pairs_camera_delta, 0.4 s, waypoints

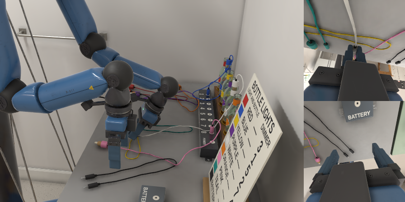R -88 140 906, -3 90 43, -12 43 -90, 94. L -70 122 1225, -56 76 31, 7 43 -90, 13. Base. Camera 675, 3 -90 -43

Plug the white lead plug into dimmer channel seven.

R: position x=+0 y=+0 z=+0 | L: position x=+47 y=-67 z=-16 rotation rx=+0.0 ry=+12.4 rz=-11.2 grip=-12 | base forward=+0 left=+0 turn_left=+0.0
